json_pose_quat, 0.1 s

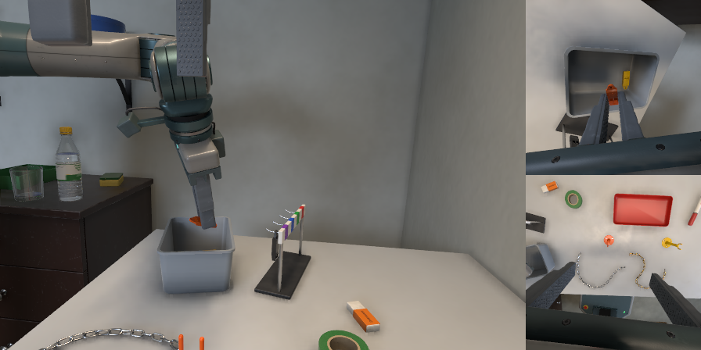R 664 27 1145, 0 0 -100, 0 -100 0, 128. L 572 354 916, -2 40 -91, -57 75 34, 17. Camera 789 -178 1108, -21 96 -19, 97 22 4
{"right": {"position": [0.664, 0.027, 1.145], "rotation": [0.001, 1.000, 0.000, -0.001], "gripper": 0.128}, "left": {"position": [0.572, 0.354, 0.916], "rotation": [0.051, -0.296, 0.933, 0.200], "gripper": 0.017}}

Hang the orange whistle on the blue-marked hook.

{"right": {"rotation": [0.001, 1.000, 0.000, 0.000]}, "left": {"position": [0.573, 0.354, 0.916], "rotation": [-0.011, -0.002, 0.978, 0.206], "gripper": 0.000}}
